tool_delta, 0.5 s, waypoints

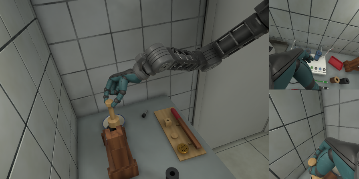R -122 352 466, -48 71 -52, -73 1 68, 12, tips 15 27 124, 15 64 125, 7 45 63, -10 42 56. L 191 266 12, -10 74 66, 75 -38 54, 96, tips 15 12 123, 21 -106 124, 4 -106 125, -13 -107 122. Base. Camera 648, -6 55 83, 99 10 0

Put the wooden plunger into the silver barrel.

R507500510500500500488t501516495i502484495m500500500r500500500 L500500500 B500500500
